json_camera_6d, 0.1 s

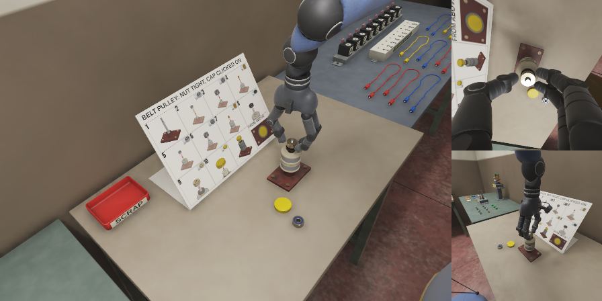R 182 -30 909, 6 73 68, 86 30 -41, 32, tips 0 -28 176, 15 26 178, -15 27 178. Base. Camera 743, -7 -74 -67
{"arm": {"position": [0.182, -0.030, 0.909], "rotation": [0.503, -0.609, 0.613, 0.862, 0.301, -0.407], "gripper": 0.032, "thumb": [0.000, -0.028, 0.176], "index": [0.015, 0.026, 0.178], "middle": [-0.015, 0.027, 0.178]}, "base": [0.000, 0.000, 0.000]}

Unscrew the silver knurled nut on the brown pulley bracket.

{"arm": {"position": [0.184, -0.031, 0.909], "rotation": [0.812, -0.433, 0.391, 0.580, 0.530, -0.618], "gripper": 0.031, "thumb": [0.000, -0.027, 0.176], "index": [0.015, 0.027, 0.178], "middle": [-0.015, 0.027, 0.178]}, "base": [0.000, 0.000, 0.000]}
